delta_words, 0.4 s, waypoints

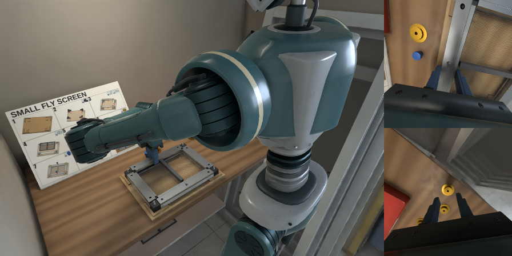R 114 587 1050, 0 100 0, 100 0 -3, 39. L -177 610 739, 0 100 0, 61 0 -79, 33. Base. Camera 1479, -2 54 84, 100 4 0

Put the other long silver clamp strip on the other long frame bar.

R left 1 tipaway 0 L right 1 up 6 tipaway 0 close 10 B500500500
